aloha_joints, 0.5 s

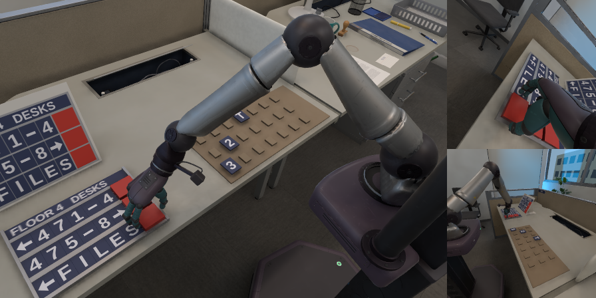R joints -42 55 18 84 39 24 -88, 328 526 35, 0 0 -100, -23 97 0, 69, tips 15 5 124, 24 89 125, 6 89 126, -10 41 64, -22 40 58. Torso joints 629. Base. Camera -141 657 794, 56 -41 -72, -49 -86 10
[-0.726, 0.963, 0.312, 1.465, 0.681, 0.417, -1.531, 0.72, 0.015, 0.005, 0.124, 0.024, 0.089, 0.125, 0.006, 0.089, 0.126, -0.010, 0.041, 0.064, -0.022, 0.040, 0.058, 0.629, 0.000, 0.000, 0.000]

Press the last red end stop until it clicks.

[-0.626, 0.903, 0.362, 1.576, 0.685, 0.404, -1.597, 0.71, 0.015, 0.005, 0.124, 0.024, 0.088, 0.125, 0.006, 0.088, 0.126, -0.010, 0.041, 0.066, -0.021, 0.039, 0.060, 0.629, 0.000, 0.000, 0.000]
